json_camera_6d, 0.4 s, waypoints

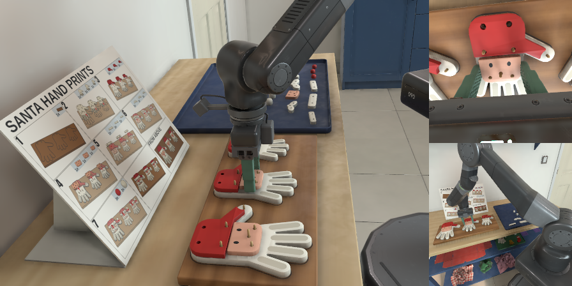R 73 64 841, 10 88 46, 21 -47 86, 59. Base. Camera 497, -10 -88 -46
{"arm": {"position": [0.073, 0.064, 0.841], "rotation": [-0.972, -0.005, 0.233, 0.208, -0.467, 0.859], "gripper": 0.059}, "base": [0.000, 0.000, 0.000]}

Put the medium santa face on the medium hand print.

{"arm": {"position": [0.074, 0.067, 0.842], "rotation": [-0.972, -0.004, 0.234, 0.208, -0.468, 0.859], "gripper": 0.071}, "base": [0.000, 0.000, 0.000]}
